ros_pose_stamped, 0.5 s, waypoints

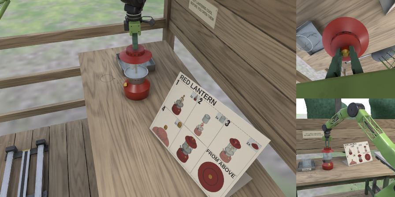R 986 87 272, 0 0 -100, -60 -80 0, 22. Camera 368 -642 800, 52 54 -66, 72 -69 0
pose: {position: {x: 0.9859, y: 0.0865, z: 0.2715}, orientation: {x: -0.948, y: 0.318, z: -0.001, w: 0.001}}
gripper: {position: 0.0216}

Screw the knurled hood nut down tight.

pose: {position: {x: 0.9859, y: 0.0865, z: 0.2715}, orientation: {x: -0.744, y: 0.668, z: -0.001, w: 0.000}}
gripper: {position: 0.0000}
